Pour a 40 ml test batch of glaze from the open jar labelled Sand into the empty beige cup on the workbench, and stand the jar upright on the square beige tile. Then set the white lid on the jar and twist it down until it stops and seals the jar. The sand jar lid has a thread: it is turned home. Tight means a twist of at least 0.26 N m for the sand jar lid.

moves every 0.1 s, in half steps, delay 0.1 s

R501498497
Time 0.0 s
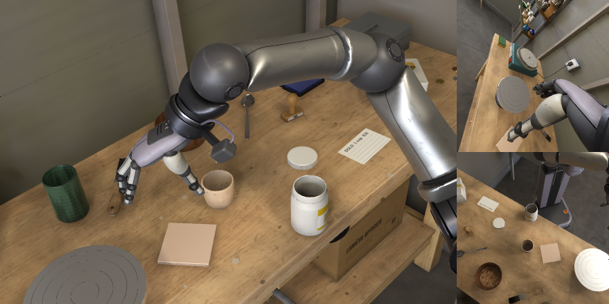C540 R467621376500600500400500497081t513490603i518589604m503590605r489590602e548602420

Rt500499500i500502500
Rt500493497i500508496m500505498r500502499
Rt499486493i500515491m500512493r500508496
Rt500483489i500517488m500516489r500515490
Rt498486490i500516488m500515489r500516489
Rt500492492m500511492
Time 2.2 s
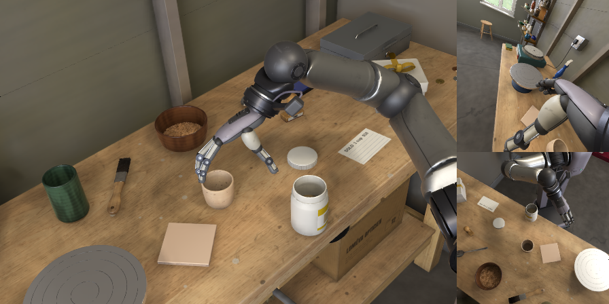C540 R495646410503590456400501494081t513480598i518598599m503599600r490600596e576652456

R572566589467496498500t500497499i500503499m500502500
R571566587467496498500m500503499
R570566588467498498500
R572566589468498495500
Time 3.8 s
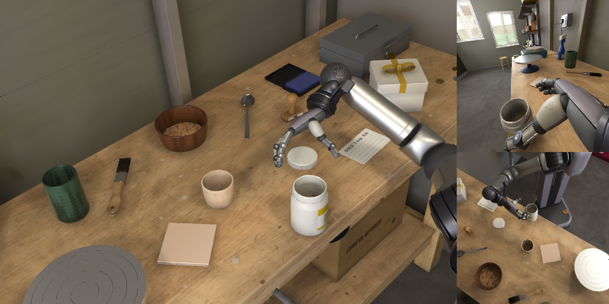C540 R527674448508557418401500490081t513480598i518598599m503599600r489600596e599683447

R499528491490500500500
R497554485482500498500
R498576479472500497500e525520480
R499590474468500495500
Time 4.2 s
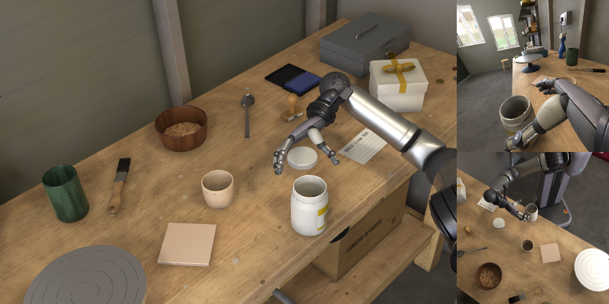C540 R527679447509551415401500490081t513480598i518598599m503599600r489600596e600685446

R501594466466500496500
R501584458471500496500e526520478
R502568453476500497500i500499501m500499501e529510483
R504550456482500498500t500505503i500495503m500495503r500496503e527498489
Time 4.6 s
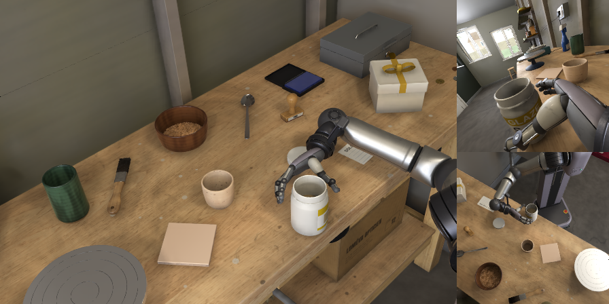C540 R527694441510534406401500489081t513480598i518598599m503599600r489600596e604690441

R504534463487502499500i500494503e522498493
R503520476492502498500i500493504m500495503r500496503e514498495
Ri500495503m500495503r500495503
Rt500506503i500495503m500495503r500494503
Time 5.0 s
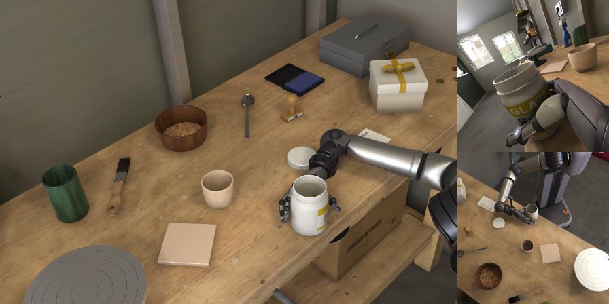C540 R528700435510526404400500490081t513484601i518593602m503594603r490596599e608689440

R499500496i500499500m500494502r500494502
Rt500506502m500494500r500495501
Rt500501500m500495500r500496501
Rm500496500r500494500
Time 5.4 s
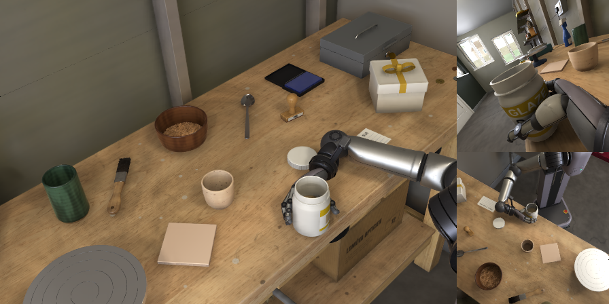C540 R528700435509526404400500490081t513490603i518591603m503586605r490588602e609689439

Rt500498499m500495500r500494500
Rm500495500r500495500
Rt500499500m500495500r500495500
Rt500501500m500499500r500499500
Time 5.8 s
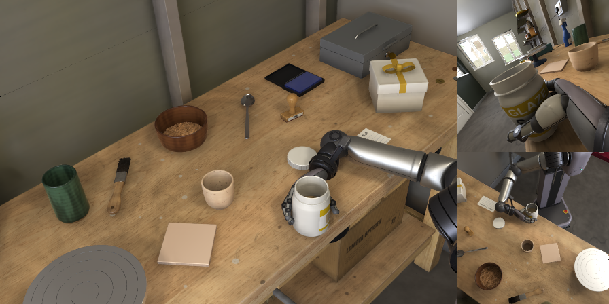C540 R528700435509526404400500490081t513488602i518591603m503581605r490581602e609689439

Rt500519504i500489503m500495500
R500494500t501538502i499479504m500490500
R499486498t502547497i499474503m500486499e503486508
R499476498t502541496m500482498r500491501
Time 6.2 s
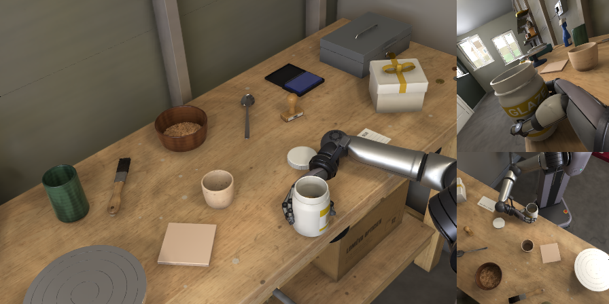C540 R528700435509526404400500490070t512500605i517583605m503582605r490583602e609689440

R499464498t503545494i500472502m501474496r500488501
R501460497
R501460497
R499466498i500474501m501477496
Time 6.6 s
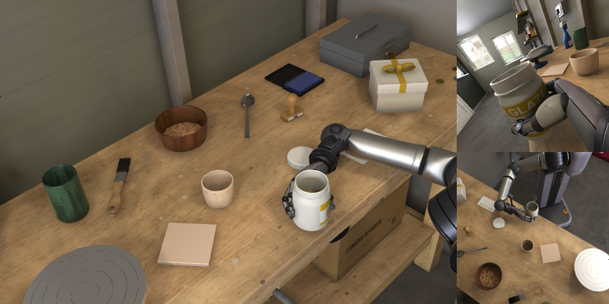C540 R528695435509526404400500490069t512498605i517581606m503579606r489580602e610687441

R499472498
R499480498
hold
hold
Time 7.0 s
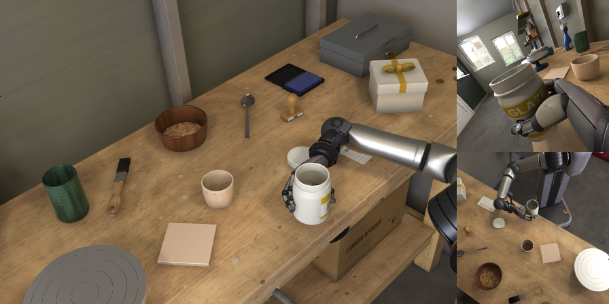C540 R528690435509526404400500490069t512498604i517580606m503579606r489579603e610685442

hold
hold
hold
hold
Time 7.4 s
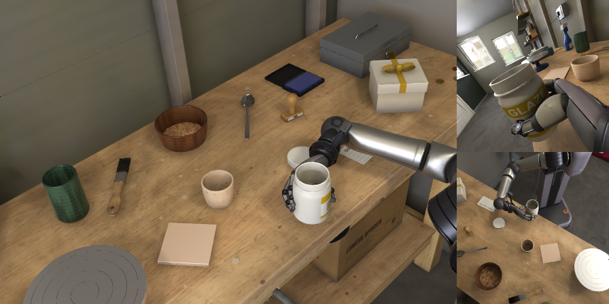C540 R528690435509526404400500490069t512498604i517580606m503579606r489579603e610685442

R499496496
hold
hold
hold
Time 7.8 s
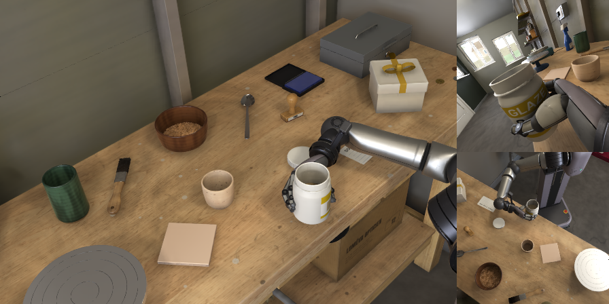C540 R528690435510526404400500490069t512498604i517580606m503579606r489579603e610685441

R491494508500504500500
R483492521501510502500
R471486539503520501500
R463484552503528501500
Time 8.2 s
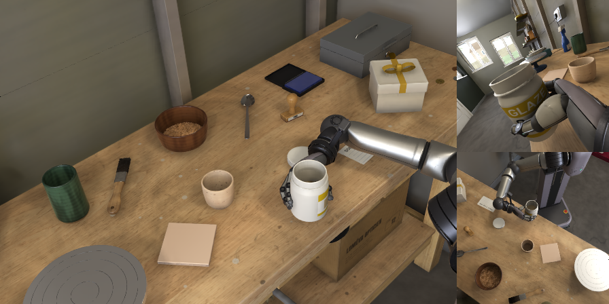C540 R526689437506526404400500494069t512498604i517580606m503579606r489579603e609685442

R455482562506532498500i499476501e482494510
R451484567509536499500
R449486571512538497500
R449490571515538497500
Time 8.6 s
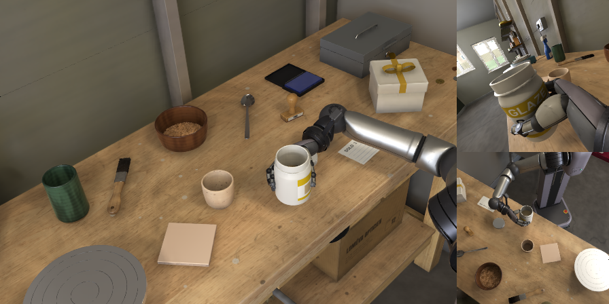C540 R518687448488529405401500513069t512498604i517581606m503579606r489579603e607684444

R451492570515538497500
R450494568517536496500
R450496568517536496500
R448496567518536495500
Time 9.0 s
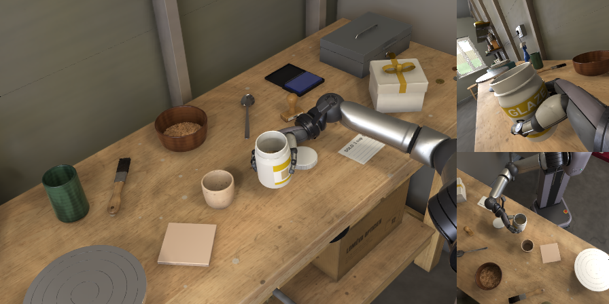C540 R507686463466539414407501537069t512498604i517581606m503579606r489579603e603679447

R450496565518536495500e479482515
R451496563520536494500
R455496555523532491500
R457496544527528489500
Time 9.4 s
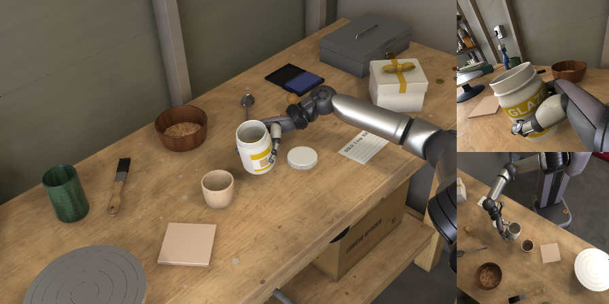C540 R498687474451549428417499555069t512498604i517581606m503579606r489579603e599675450

R465498526529522485500
R473500511532514483500
R482502498534508479500
R485502488534504479500
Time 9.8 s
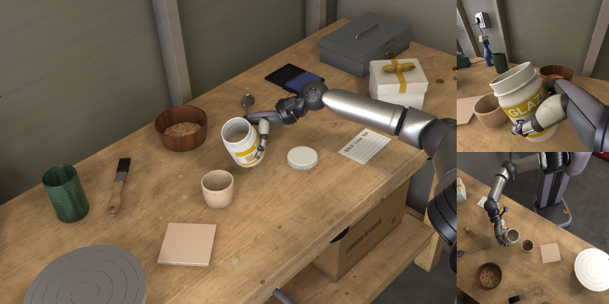C540 R493688479450564442422496563069t512498604i517581606m503579606r489579603e598671452

R487502485533502477500
R489502483531500479500
R492502484530500480500
R493502486525500483500
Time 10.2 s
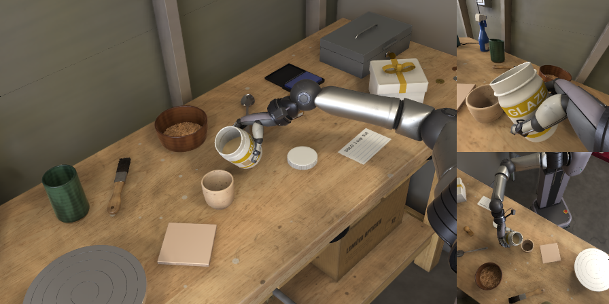C540 R491689477460581458422494562069t513498605i517581606m503579606r489579603e597664453

R495500489520500486500t502547494i501477501
R496500491515500490500
hold
hold
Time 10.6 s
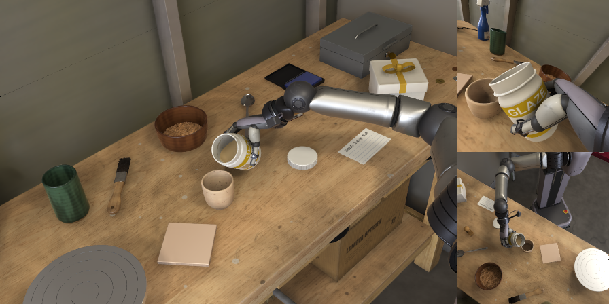C540 R490690476466588466422493562069t513498604i518580606m503579606r489579603e595662454

R501496497502500499500
hold
hold
R494494495507500495500
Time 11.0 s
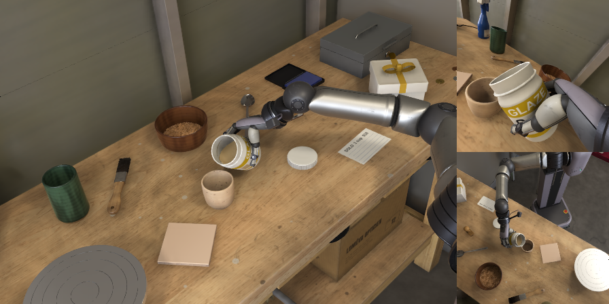C540 R490690476466588467422493562069t513498604i518580606m503579606r489579603e595662454

R490490492513500491500
R488484489520500486500
R489480488525500483500
R495480489526500482500t503549492i499473500m500479497r500494500
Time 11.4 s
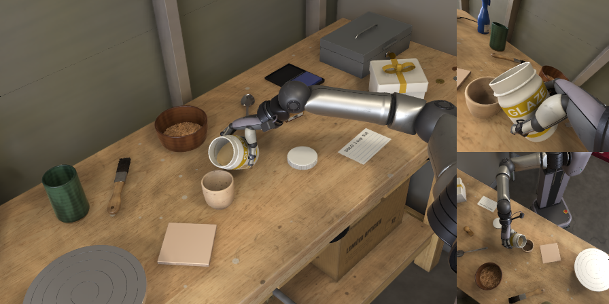C540 R489689475471592474421493561069t513498604i518580606m503579606r489579603e593661455

R497482492526500482500
R499486496525500483500
R499488496523500484500
R501490497518500488500
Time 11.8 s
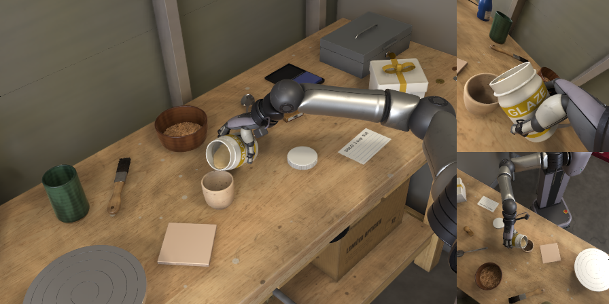C540 R489687475481597488420492560069t513498604i517580606m502579606r489579602e590659455

R499490496513498491500
R501492497508500494500
hold
hold
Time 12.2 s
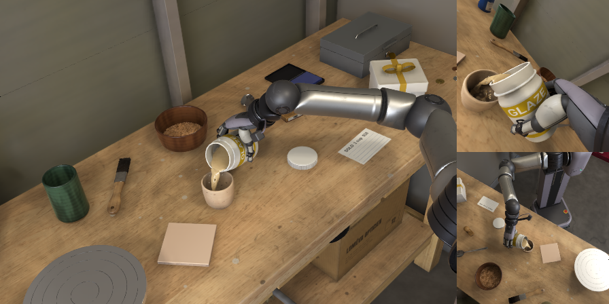C540 R489686475486599496420492559069t513498604i517580606m502579606r489579602e588658456

hold
hold
hold
hold
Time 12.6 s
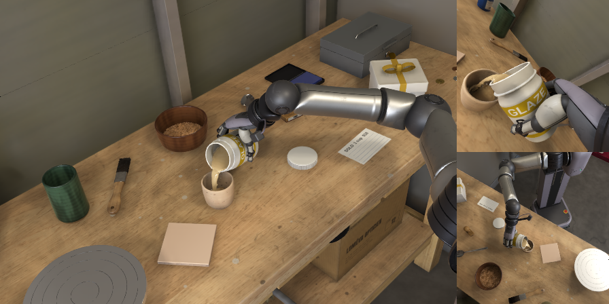C540 R489686475487599496420492559069t513498604i517580606m502579606r489579602e588657456

hold
hold
R501498497498500501500
R501500497490500507500
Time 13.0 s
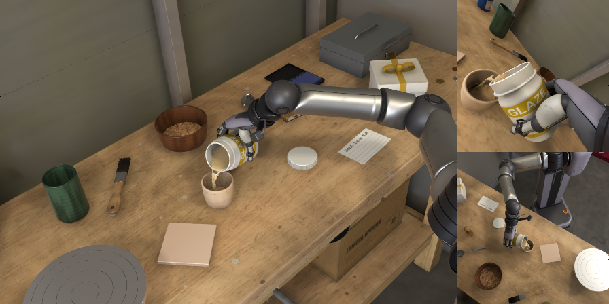C540 R489686475487599496420492559069t513498604i517580606m502579606r489579602e588657456

R502504499480500514500
R503508501473500521500
R504510502471500522500
R505512504470500523500
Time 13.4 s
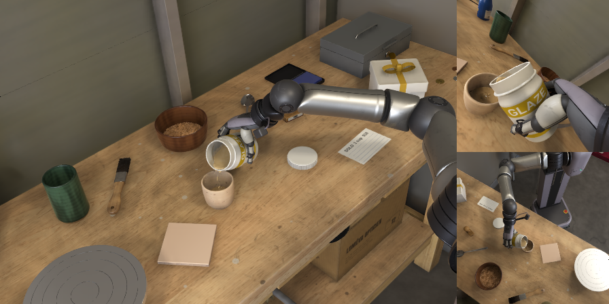C540 R489688475477596483421492560069t513498604i517580606m502579606r489579602e591659455

R506512505470500520500
R506500505472500519500
R506486505477500516500
R505470504480500514500
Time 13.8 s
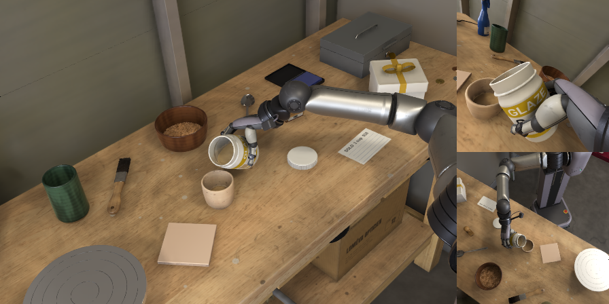C540 R489689475467589469422493562069t513498604i517580606m502579606r489579602e594661454

R504466502485500510500
R502472499
hold
hold
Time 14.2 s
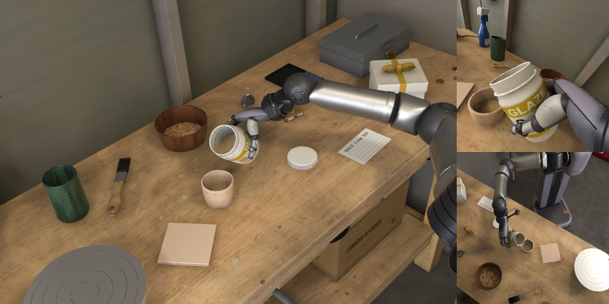C540 R490684476462584461422494562069t513498604i517580606m502579606r489579602e595662454

hold
hold
R499504496511500495500
R498514494520500486500
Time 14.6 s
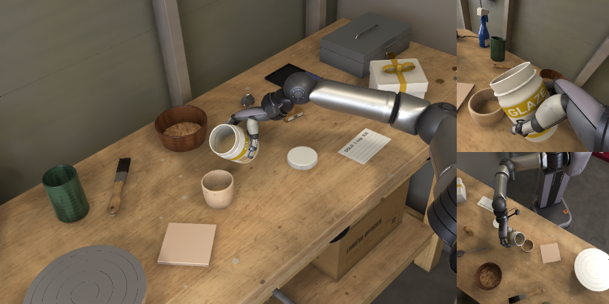C540 R490684476462584461422494562069t513498604i517580606m502579606r489579602e595662454

R497520492528500481500
R496520491531500479500
R496508491531500479500
R495492489530500480500
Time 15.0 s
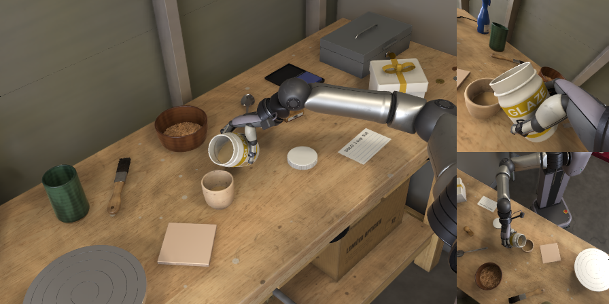C540 R489688475472593476421492561069t513498604i517580606m502579606r489579602e593661455

R495484489528500481500
R496484491526500482500
R498488494520500486500
R499490496513500491500
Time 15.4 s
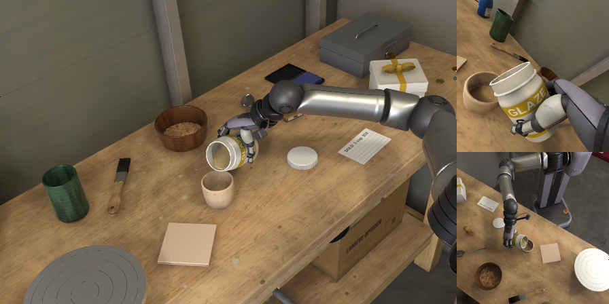C540 R489687475484598493420491559069t513498604i517580606m502579606r489579602e589658455

hold
R501494497503500498500
hold
hold
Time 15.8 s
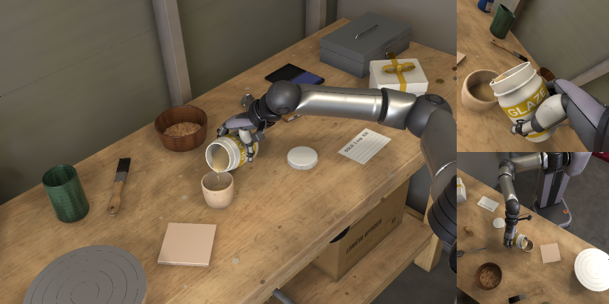C540 R489686475486599496420491559069t513498604i517580606m502579606r489579602e588657456

hold
hold
hold
hold
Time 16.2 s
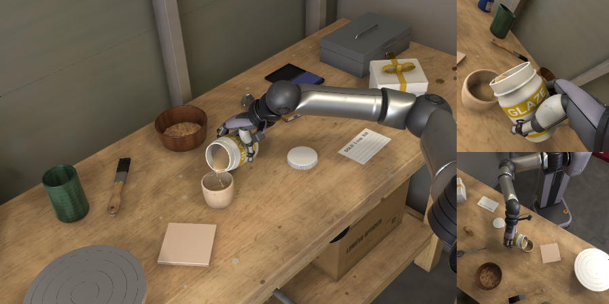C540 R489686475486599496420491559069t513498604i517580606m502579606r489579602e588657456

hold
hold
hold
hold
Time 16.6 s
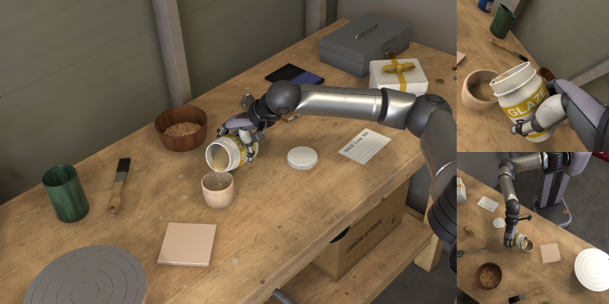C540 R489686475486599496420491559069t513498604i517580606m502579606r489579602e588657456

R502500499493500505500
R502502499485500510500
R504506502480500514500
R505508504480500516500
